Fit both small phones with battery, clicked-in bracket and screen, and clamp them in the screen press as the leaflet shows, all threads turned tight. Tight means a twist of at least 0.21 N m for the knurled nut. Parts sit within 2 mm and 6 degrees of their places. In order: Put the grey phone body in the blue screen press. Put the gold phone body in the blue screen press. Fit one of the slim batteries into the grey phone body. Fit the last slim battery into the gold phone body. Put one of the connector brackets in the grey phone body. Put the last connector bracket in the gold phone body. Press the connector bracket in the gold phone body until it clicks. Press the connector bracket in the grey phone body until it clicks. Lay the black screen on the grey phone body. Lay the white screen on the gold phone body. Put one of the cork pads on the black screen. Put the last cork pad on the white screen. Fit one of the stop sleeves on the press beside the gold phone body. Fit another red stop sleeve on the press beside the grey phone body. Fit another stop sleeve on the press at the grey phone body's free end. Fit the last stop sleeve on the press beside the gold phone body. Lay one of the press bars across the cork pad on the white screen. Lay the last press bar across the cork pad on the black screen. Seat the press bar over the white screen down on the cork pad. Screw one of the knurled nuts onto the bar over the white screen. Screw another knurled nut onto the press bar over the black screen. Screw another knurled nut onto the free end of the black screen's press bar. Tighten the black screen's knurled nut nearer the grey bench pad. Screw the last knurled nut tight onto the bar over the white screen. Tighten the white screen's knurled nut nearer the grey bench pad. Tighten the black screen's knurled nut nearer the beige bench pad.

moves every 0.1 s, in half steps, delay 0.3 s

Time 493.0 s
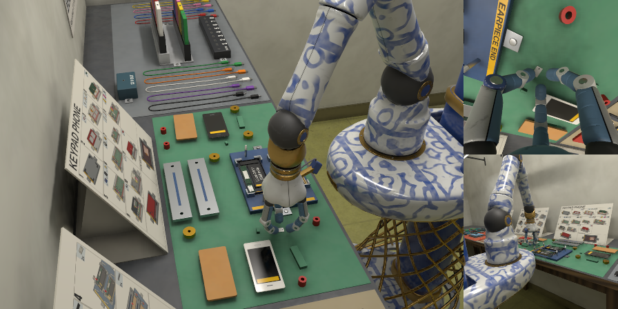C538 R524683425500600500514500401020t500482647i515509647m485509647e560558460

hold
hold
Rt500505500i495497500m505497500
hold
Rt500505500i495497500m505497500
Rt500505500i495497500m505497500
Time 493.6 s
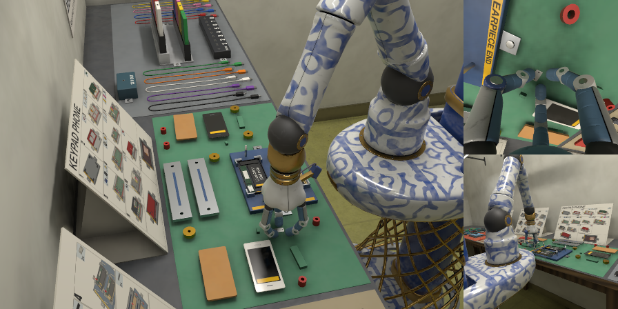C538 R524685425500600500514500401020t500482647i515509647m485509647e560558460

Rt500505500i495497500m505497500
Rt500505500i495497500m505497500
Rt500505499i495497499m505497499
Rt500503498i496498497m504497497
R501502502i496497497m505497497
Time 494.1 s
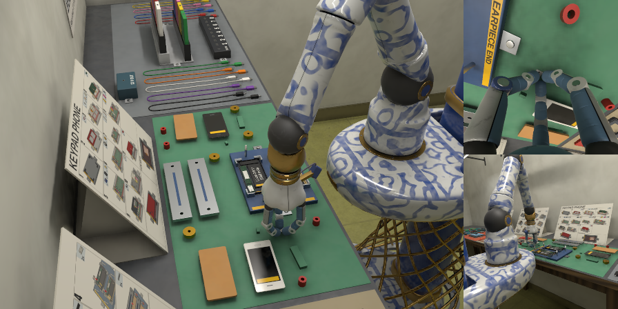C538 R524685425500600500514500401003t500490647i508505647m492505647e560558460

hold
hold
hold
Rt500502499i497499498m503498498
Rt500498500i502501499m498500499
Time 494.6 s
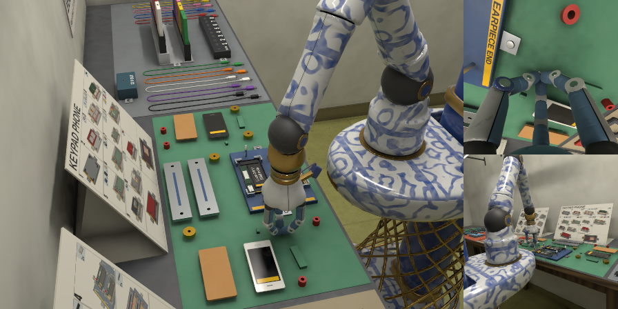C538 R524685425500600500514500401001t500490647i507504647m493505647e560558460

Rt500493499i507504499m493503499
Rt500492500i508505500m492504500
hold
hold
Rm498501500
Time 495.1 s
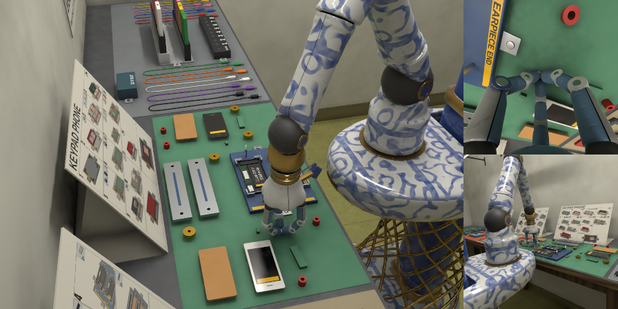C538 R524685425500600500514500401012t500485646i512506646m488506646e560558460

hold
R500498500
R500496500
R500492500
R500486500
R500482500
R500482500
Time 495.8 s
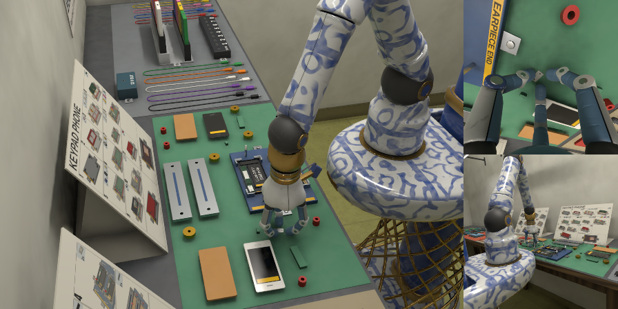C538 R524685425500600500514500401020t500482647i515509647m485509647e560558460

R500484500
R500488500
R500494500
hold
hold
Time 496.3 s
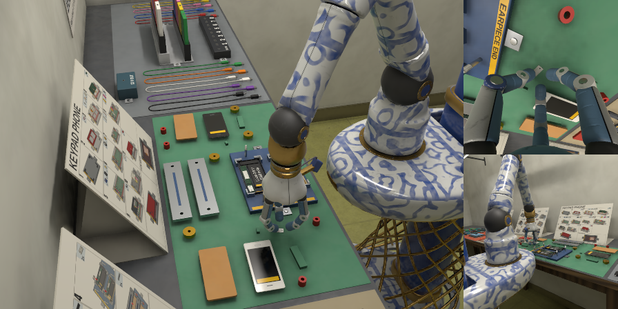C538 R524680425500600500514500401020t500482647i515509647m485509647e562556462

R497508499500524500500
R496516498500544500500
R497518499500532500500
R500518500
R500514500
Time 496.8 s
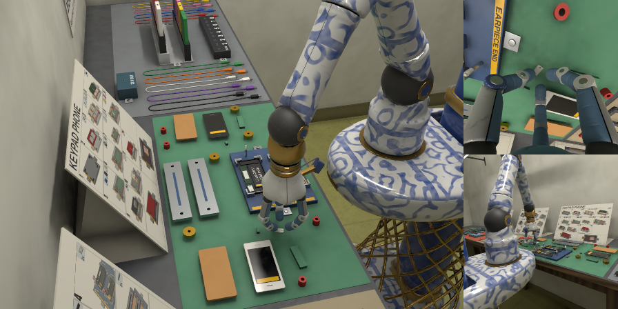C538 R524682425500600500497500400020t500482647i515509647m485509647e562557460

R500510500
R500506500
hold
hold
hold
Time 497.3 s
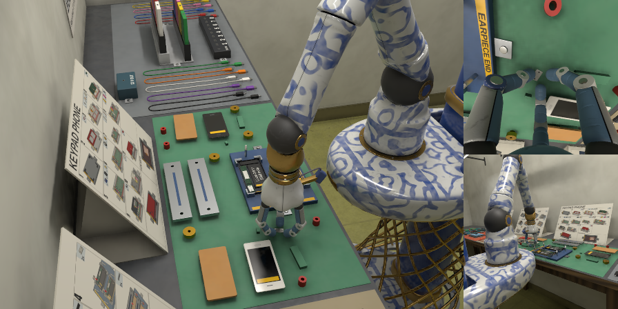C538 R524685425500600500492500400020t500482647i515509647m485509647e560559459

Rt500505500i496498500m504498500
hold
Rt500505500i496498500m505498500
Rt500505500i496497500m505497500
Rt500505500i496497500m505497500
Rt500505500i495497500m505497500
Rt500505500i495498500m501499500
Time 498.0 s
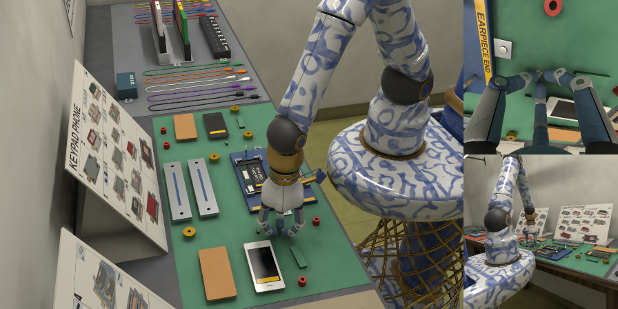C538 R524685425500600500493500400010t500488647i512507647m489507647e560559459

Rt500501499i495497499m500500499
Rt500504498i496498497m505497497
hold
Rt500504498
hold
